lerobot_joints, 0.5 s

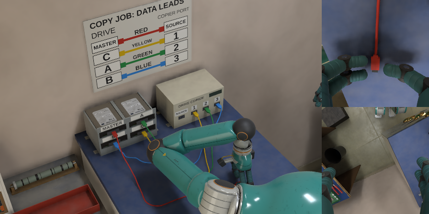R joints 162 73 -77 100 140 -115 -14, 334 -163 324, 0 0 -100, 0 100 0, 126, tips 0 -75 146, 12 74 147, -12 74 147. L joints 89 53 -35 144 103 -115 -58, 301 135 15, -1 0 -100, 97 23 -1, 22, tips 0 20 129, 12 -19 131, -12 -19 131. Torso joints 380. Base. Camera -852 406 1290, 78 -1 -63, -4 -100 -4
{"right_j1.pos": 161.8, "right_j2.pos": 72.6, "right_j3.pos": -76.9, "right_j4.pos": 100.5, "right_j5.pos": 139.6, "right_j6.pos": -115.4, "right_j7.pos": -14.0, "right_grip.pos": 100, "right_thumb_x.pos": 0.0, "right_thumb_y.pos": -74.9, "right_thumb_z.pos": 145.6, "right_index_x.pos": 11.5, "right_index_y.pos": 73.6, "right_index_z.pos": 146.7, "right_middle_x.pos": -11.5, "right_middle_y.pos": 73.6, "right_middle_z.pos": 146.7, "left_j1.pos": 88.7, "left_j2.pos": 52.5, "left_j3.pos": -34.9, "left_j4.pos": 143.7, "left_j5.pos": 102.9, "left_j6.pos": -115.3, "left_j7.pos": -58.2, "left_grip.pos": 17, "left_thumb_x.pos": 0.0, "left_thumb_y.pos": 20.0, "left_thumb_z.pos": 129.2, "left_index_x.pos": 11.5, "left_index_y.pos": -18.8, "left_index_z.pos": 130.7, "left_middle_x.pos": -11.5, "left_middle_y.pos": -18.8, "left_middle_z.pos": 130.6, "t1.pos": 379.5, "forward.pos": 0.0, "left.pos": 0.0, "turn_left.pos": 0.0}

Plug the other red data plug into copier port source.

{"right_j1.pos": 161.8, "right_j2.pos": 72.6, "right_j3.pos": -76.9, "right_j4.pos": 100.5, "right_j5.pos": 139.6, "right_j6.pos": -115.4, "right_j7.pos": -14.0, "right_grip.pos": 100, "right_thumb_x.pos": 0.0, "right_thumb_y.pos": -74.9, "right_thumb_z.pos": 145.6, "right_index_x.pos": 11.5, "right_index_y.pos": 73.6, "right_index_z.pos": 146.8, "right_middle_x.pos": -11.5, "right_middle_y.pos": 73.6, "right_middle_z.pos": 146.8, "left_j1.pos": 88.0, "left_j2.pos": 52.8, "left_j3.pos": -35.2, "left_j4.pos": 144.0, "left_j5.pos": 102.1, "left_j6.pos": -115.0, "left_j7.pos": -58.4, "left_grip.pos": 17, "left_thumb_x.pos": 0.0, "left_thumb_y.pos": 20.5, "left_thumb_z.pos": 129.2, "left_index_x.pos": 11.5, "left_index_y.pos": -18.3, "left_index_z.pos": 130.1, "left_middle_x.pos": -11.5, "left_middle_y.pos": -18.0, "left_middle_z.pos": 130.0, "t1.pos": 379.5, "forward.pos": 0.1, "left.pos": -0.1, "turn_left.pos": 0.0}
